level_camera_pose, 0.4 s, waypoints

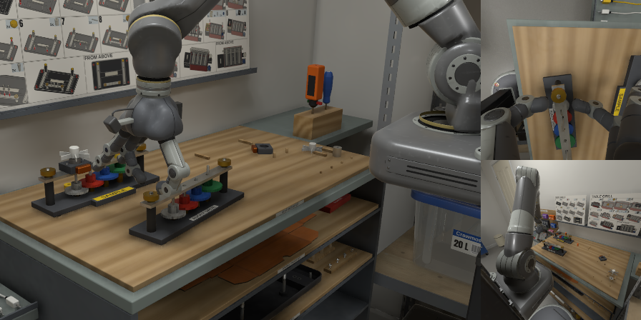R -151 382 968, -4 100 3, -75 -5 66, 38, tips 0 -32 158, 30 123 158, 0 29 160, -30 124 157. Base. Camera 1375, 1 32 95, 100 -4 0
R462596492496600503425495566038t500500500i500500500m500500500r500500500 B500500500

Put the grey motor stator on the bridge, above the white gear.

R463595492496600503425495566038t500499500i500502499
